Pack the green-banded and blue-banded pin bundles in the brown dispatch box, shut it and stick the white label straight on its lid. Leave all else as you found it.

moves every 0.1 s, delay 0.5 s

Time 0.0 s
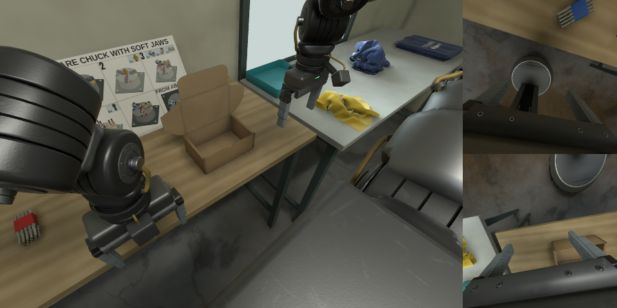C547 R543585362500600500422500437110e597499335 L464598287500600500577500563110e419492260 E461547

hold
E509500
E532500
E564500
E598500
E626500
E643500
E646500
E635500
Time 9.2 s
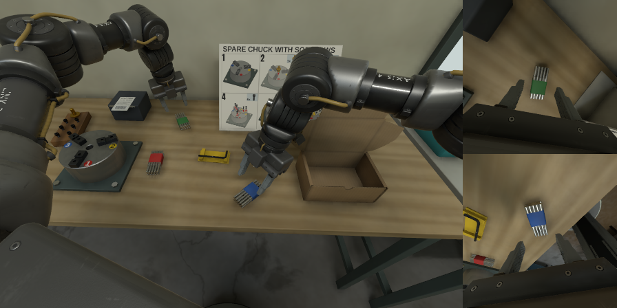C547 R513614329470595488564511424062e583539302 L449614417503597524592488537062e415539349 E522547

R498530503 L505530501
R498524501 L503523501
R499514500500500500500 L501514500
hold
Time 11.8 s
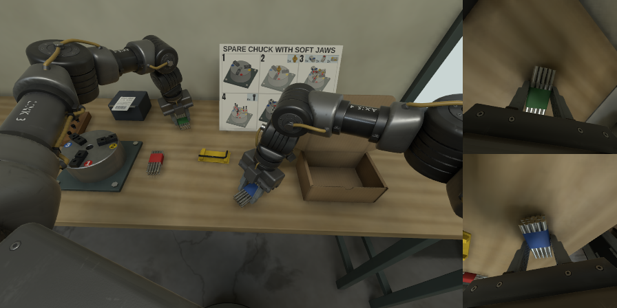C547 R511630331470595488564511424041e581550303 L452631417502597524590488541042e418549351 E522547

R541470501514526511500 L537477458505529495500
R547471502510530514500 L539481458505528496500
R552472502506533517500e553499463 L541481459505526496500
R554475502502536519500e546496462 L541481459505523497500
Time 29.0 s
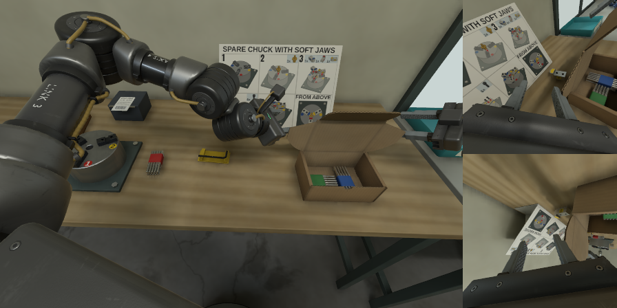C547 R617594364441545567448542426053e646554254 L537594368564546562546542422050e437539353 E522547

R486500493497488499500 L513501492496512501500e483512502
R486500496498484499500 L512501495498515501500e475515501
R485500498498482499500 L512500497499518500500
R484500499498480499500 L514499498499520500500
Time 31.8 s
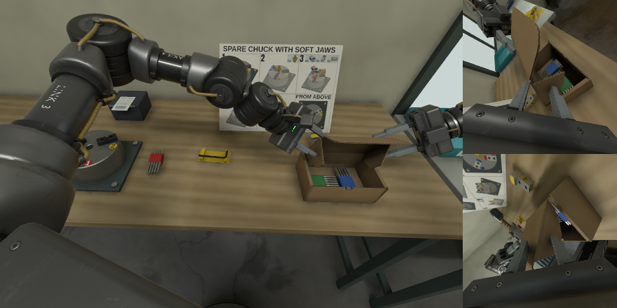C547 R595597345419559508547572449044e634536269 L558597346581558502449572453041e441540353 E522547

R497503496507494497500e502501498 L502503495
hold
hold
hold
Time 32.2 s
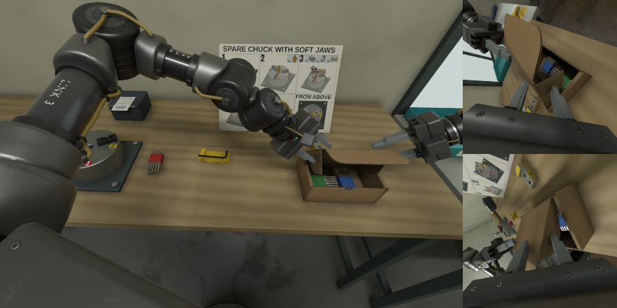C547 R594599341422562510557576469045e636532266 L559600343578562503441576474044e446536352 E522547

R509494499500499501506 L498499499501500503506
R519488498500500501500 L496499499501501507500
R524475496501503502500 L494499499501501510500
R519467491502507502489 L494499498500501511500
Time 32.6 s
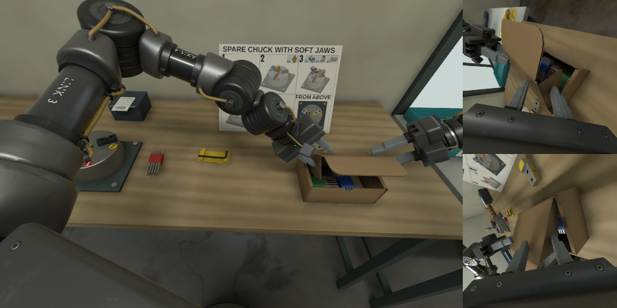C547 R593602339425565510563576483045e637532264 L559602341576565503436576488044e449534352 E522547

R502461484503511504500 L494499498501502511500
R482462477504514505470 L493498498501502511500
R466471471504516505500 L493498498501502510500
R459483469504516504474e521505449 L494498499500501509500
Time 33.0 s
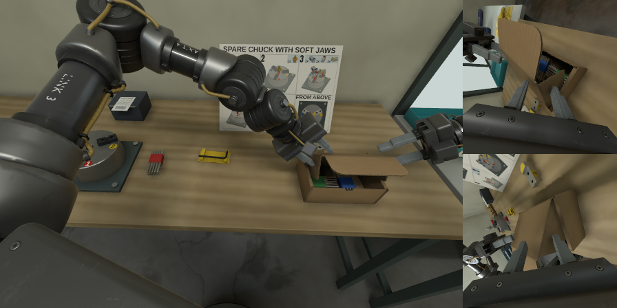C547 R598599339424564510562576483051e637532264 L559601341572569503432572489050e451532351 E522547

R457496470504515503500e515508460 L497499499500501506500
R458503473503513503500e511509470
R466507479503510502500
R476506485502507502500
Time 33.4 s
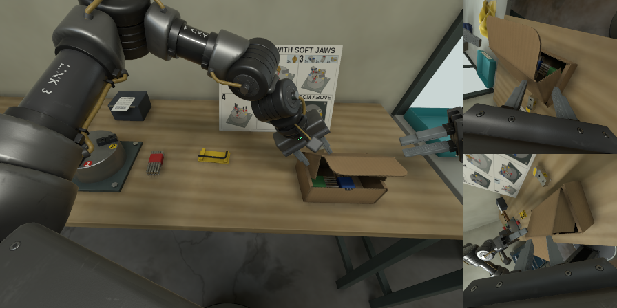C547 R596584332424559525555581477020e645528249 L556601340561579503421561492051e455524348 E522547

R487504492501504501500
hold
hold
hold
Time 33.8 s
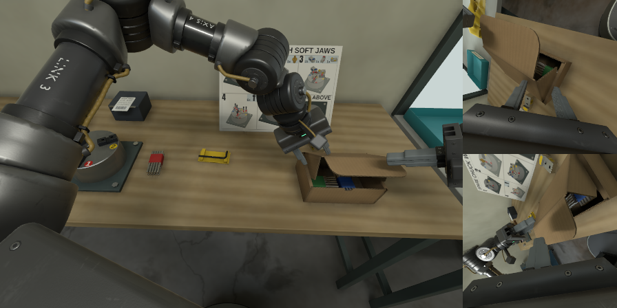C547 R580583321428555543546584471000e651531232 L555600340556583502417556493051e458520347 E522547

hold
R500506500 L500501500
R500512500
R500517500
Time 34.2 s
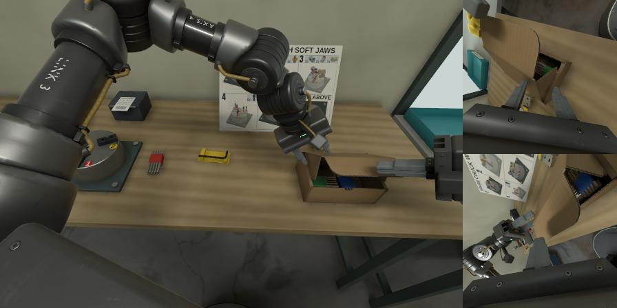C547 R575584318430553548544585470000e653533229 L555600340556583502417556493050e458520347 E522547

R501518500
R501517500
R500517500
R500516501
R500515503
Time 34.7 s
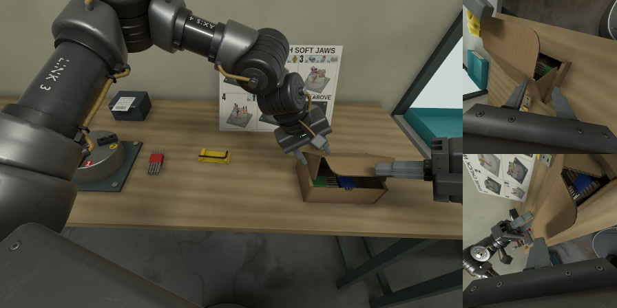C547 R575586318430553547544585470000e653534230 L555600340556583502417556493050e459521347 E522547

R500514505e498503509
R500515507
R500514509
R500514510
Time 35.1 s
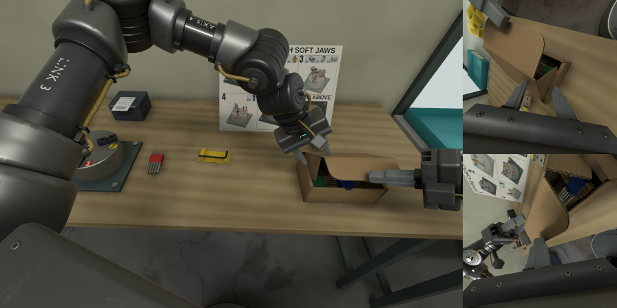C547 R576593318430553547544585470000e653537231 L555601340556583502417556493050e458521347 E522547

R500512512
R500511512
R500509512 L500501500
R500509511 L500502499
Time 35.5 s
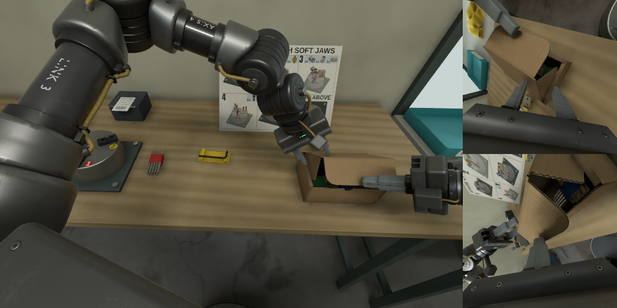C547 R576599320430553547544585470000e653540234 L555601340556583502417556493050e459521347 E522547

R500508508 L500503498
R500507505 L500504497500500500500
R500507502 L500505495
R500509499 L500507494
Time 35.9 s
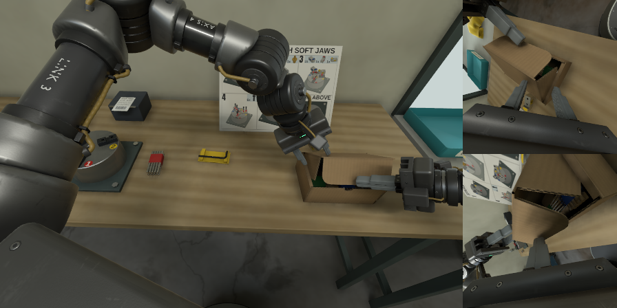C547 R576604324430553547544585470000e652542238 L555601340556583502417556493050e459521347 E522547

R500510498 L500508494
R500509498 L500508495
R500506498 L500508495
L500507496
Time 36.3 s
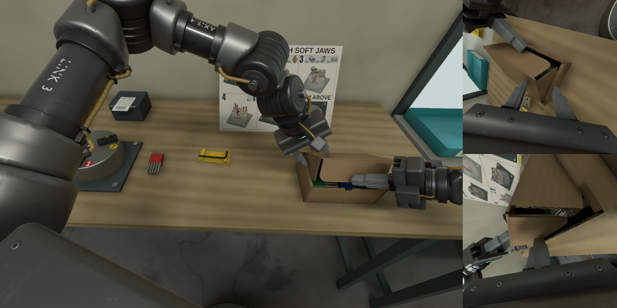C547 R576607327430553547544585470000e651544241 L555602340556583502418556493050e459521347 E522547

R500501499 L500507496
R500500499 L499507497e503500499
R500499496 L500507497e503500499
R500497492 L500506497e503502500
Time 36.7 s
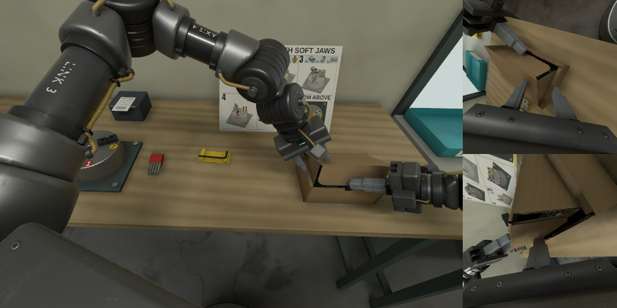C547 R576610326430553547544585470000e651546242 L555604338556583502418556493050e460523347 E522547

R502495485 L500505498
R504492479 L500506498
R510489480e508501472 L499508497
R516486484 L499511496
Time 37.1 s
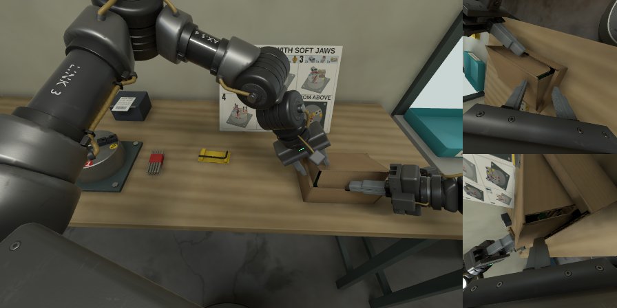C547 R576611325430553547544585470000e652546241 L555607336556583502418556492051e461524348 E522547

R521485486 L500512497
R522483485 L500512497
R519485486 L500511498
R514489490 L500511498
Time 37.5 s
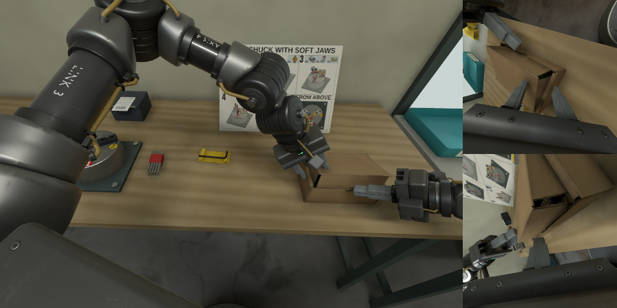C547 R577609320430553548544585470000e653546236 L555609335556583502418556493051e461525348 E522547

R507494495 L501509499
L502508499
R500499500 L502506500
L501505500
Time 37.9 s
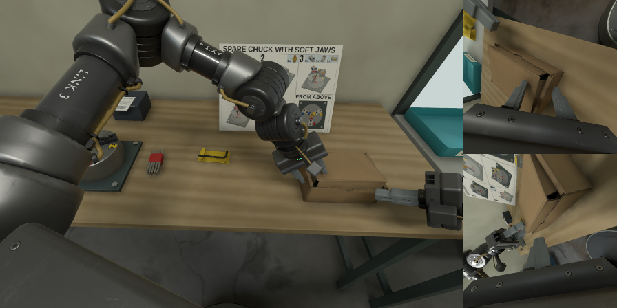C547 R584603313430553548544585470000e656545224 L555613334556583502418556493051e462528348 E522547

hold
hold
hold
hold
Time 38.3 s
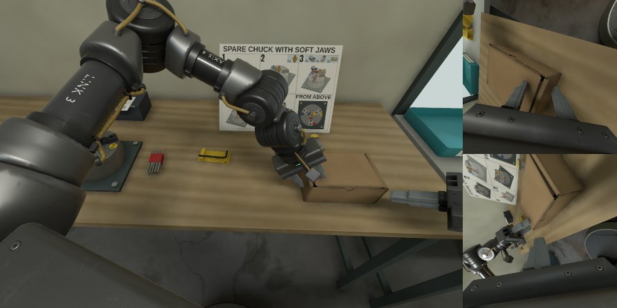C547 R588600311430553548544585470000e656544219 L555616333556583502418556493050e463531349 E522547

hold
L495489501
L488479504500499500500
L473477511499496498500e466483502
L458484517498494496500e448492505
L448490523498493494500e433502506
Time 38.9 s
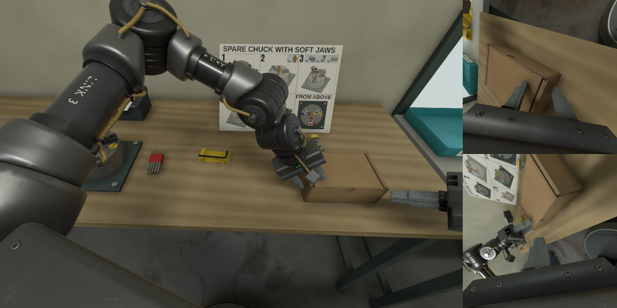C547 R588600311430553547544585470000e656544219 L556617333556583502418556493050e464532349 E522547

L445494526498493494500e428508503
L445495527497492495500e429510498
L445496525497492495500e430510492
L445496525498492495500e430509486
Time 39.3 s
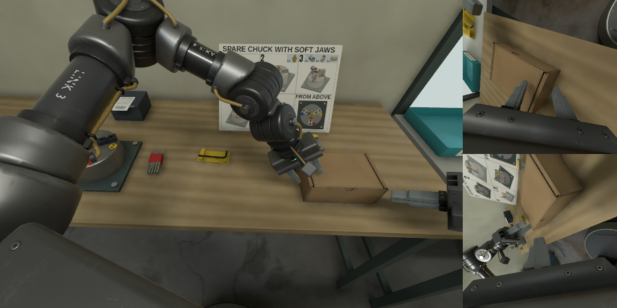C547 R588600311430553547544585470000e656544219 L550612335557582503418557491050e457527349 E522547

L445496525498492495500
L446495525498492495500
L445495526498492495500
L445496525498492496500
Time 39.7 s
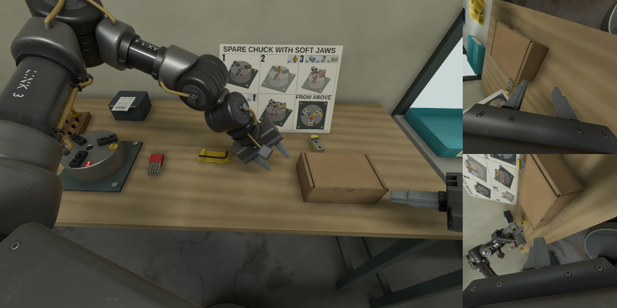C547 R588600311430553547544585470000e656544219 L530609345562578507424562481050e430529350 E522547

L445496525498492496500e448513468
L445495525498492496500e455511467
L445495525498492496500e459511466
L444496525498491496500
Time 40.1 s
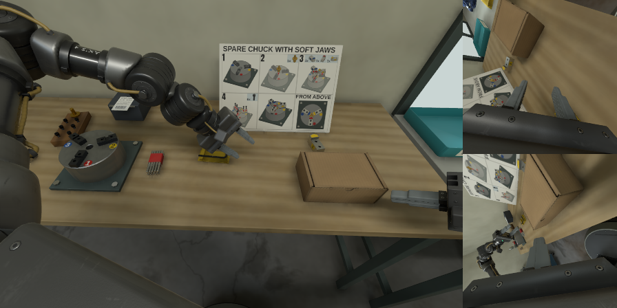C547 R588600311430553547544585470000e656544219 L507606355567573512432567470050e402534344 E522547

L445497524498491495500
L444497525498491495500
L444497525498491496503
L444496525498491496500
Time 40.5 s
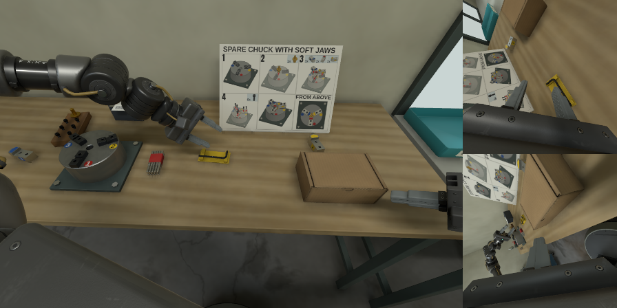C547 R588600311430553547544585470000e656544219 L485605365570570517440570462050e381540331 E522547

L445497524498491496500
L444498523498490495500
L444498523499490495500
L443498523498489495500
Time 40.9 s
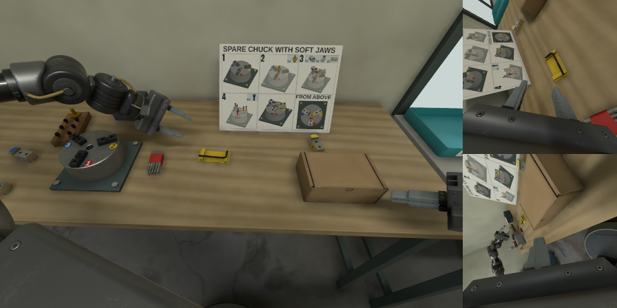C547 R588600311430553547544585470000e656544219 L463603375572565524450572453050e367546317 E522547

L443498523498489495500
L443499522498488495500
L442500522498487495500
L443501521498487494500
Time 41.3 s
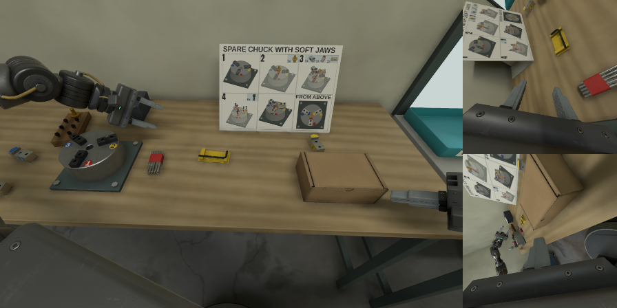C547 R588600311430553547544585470000e656544219 L443602384572562530459574446053e360551308 E522547

L447503518497487494500
L456504514498488494500
L468503510498491496500
L483501505499495498500
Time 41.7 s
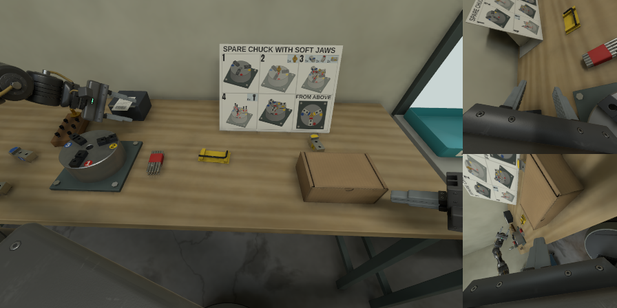C547 R588600311430553547544585470000e656544219 L417601394571557541475574438053e357554302 E522547

L494500502
hold
hold
hold
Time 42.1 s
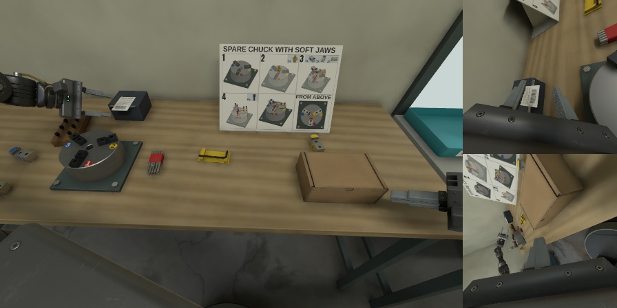C547 R588600311430553547544585470000e656544219 L396602402568553551493573433053e356555301 E522547

L502508507
L504517515500500500497
L507523522500501500500
L509521525
